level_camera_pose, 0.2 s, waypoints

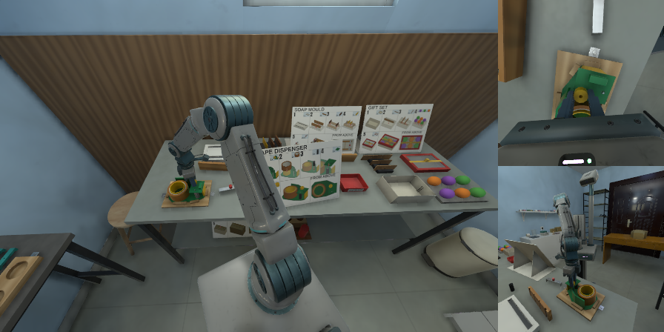R -274 645 517, 0 100 1, 31 1 -95, 25. Base. Head -25 46. Camera 731, 0 72 70, 100 0 0
R431661379500600501531501405025 B500500500 E500500

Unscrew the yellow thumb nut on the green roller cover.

R432661379500600501572500431000 E499500
